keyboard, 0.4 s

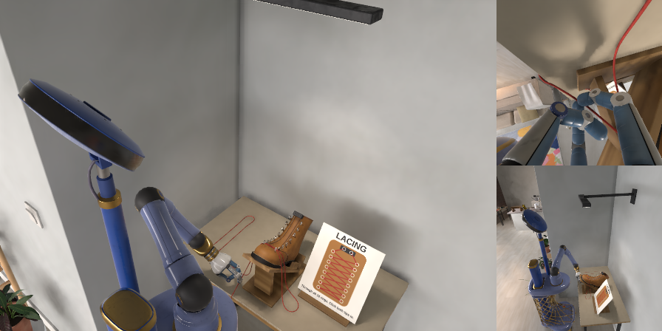R -3 1324 1070, 71 63 -31, 70 -62 35, 11, tips 0 27 99, 7 2 134, -7 2 134. Base. Camera 2174, 1 57 82, 100 -2 0

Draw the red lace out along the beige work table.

> x11 thumb 0 0 -2 index -2 -1 -2 middle 3 -2 -2
